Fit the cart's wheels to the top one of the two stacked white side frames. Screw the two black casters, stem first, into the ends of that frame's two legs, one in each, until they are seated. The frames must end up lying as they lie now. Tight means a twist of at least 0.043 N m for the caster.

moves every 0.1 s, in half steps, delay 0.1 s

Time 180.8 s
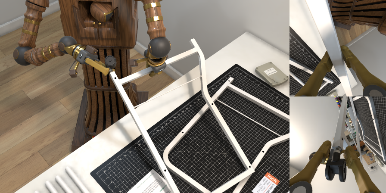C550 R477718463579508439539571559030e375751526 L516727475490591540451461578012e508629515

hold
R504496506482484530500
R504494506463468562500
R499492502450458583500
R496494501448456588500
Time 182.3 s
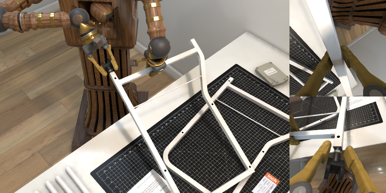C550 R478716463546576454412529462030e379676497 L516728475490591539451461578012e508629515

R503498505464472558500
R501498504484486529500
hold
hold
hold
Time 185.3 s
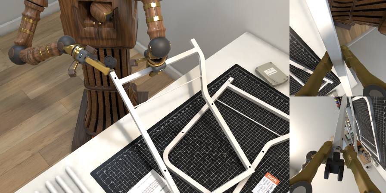C550 R477718463580509440536573559030e373748524 L516727475490591540451461578012e508629515

hold
hold
hold
R503498505482484530500
R503496505461468561500
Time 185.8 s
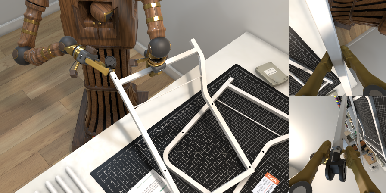C550 R477718463579508439539570559030e374750526 L516727475490591540451461578012e508629515

R499494502450458583500
R496494499448456588500
R497494501448454590500e473308420
R497494501445454592500
R499494504447454592500
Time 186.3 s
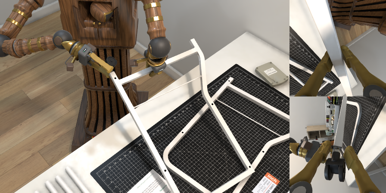C550 R478717462582535455479592533030e362716507 L516727475490591540451461578012e508629515

R503494505448454590500
R504494506448454590500e564376466
R504494506448454590500
R504496508448456590500
R504496508448456588500
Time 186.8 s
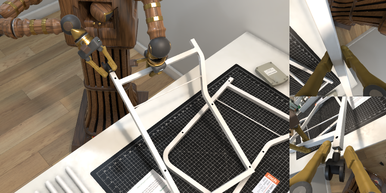C550 R478716462560569458420557481030e371684498 L516728475490591539451461578012e508629515

R504496508448456588500
R504496506450458585500
R503496505464472558500e563464499
R503498505482486530500
R499498504
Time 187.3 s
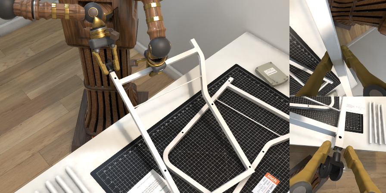C550 R479716463527578443418488444030e390663498 L516727475490591540451461578012e508629515

hold
hold
hold
R499498504501500498492
R499498504501500498479
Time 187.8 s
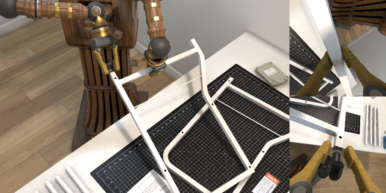C550 R479716463525578442419483443030e391663498 L516727475490591539451461578012e508629515

hold
hold
hold
R498498506504502495500
R499498504517514474494
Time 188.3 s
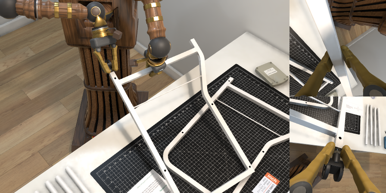C550 R479716462525577442419484443014e391663498 L516728475490591539451461578012e508629515

R497500503532526447500
R495500503544536430500
R495500503546538422500
R497500503546540422500
R497502503546540422500
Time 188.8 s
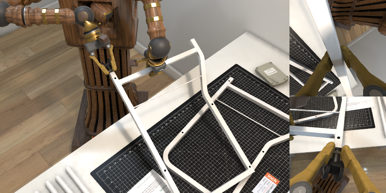C550 R478716462545576453412528461014e379673497 L516728475490591540451461578012e508629515

R496502505546540422500e439610514 Le502524473
R496502505547538425500
R498502506547538425500
R500502506546538424500
R499504508546540422500e481634538
